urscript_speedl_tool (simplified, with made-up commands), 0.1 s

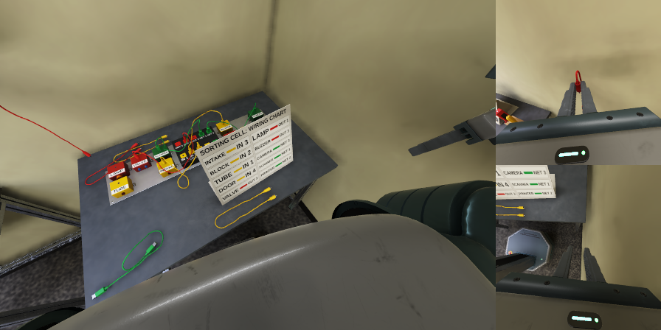R 493 378 286, -10 97 23, 92 0 40, 28. L -757 181 415, -77 36 53, 57 0 82, 13. Base. Head -19 58. Camera 1525, 0 85 52, 100 0 0

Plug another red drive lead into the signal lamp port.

right: speedl(in_tool([0.000, 0.000, 0.000, 0.00, 0.00, 0.00]), a=5)
right: rq_move(200)
left: speedl(in_tool([0.000, 0.000, 0.000, 0.00, 0.00, 0.00]), a=5)
left: rq_move(255)
set_base([0.000, 0.000, 0.00])
set_head([0.00, 0.00])
